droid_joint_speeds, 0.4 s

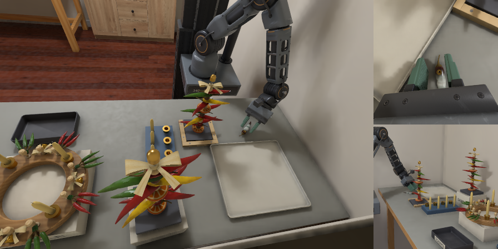R joints -35 31 120 -70 50 -39, 467 120 848, 48 -54 -69, -75 -67 -1, 33. Torso joints 440. Base. Camera 854 -262 1392, -59 18 -78, 13 98 13

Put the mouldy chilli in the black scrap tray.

[0.00, 0.14, 0.00, -0.11, -0.04, 0.17, 0.65, 0.000, 0.000, 0.000, 0.000]
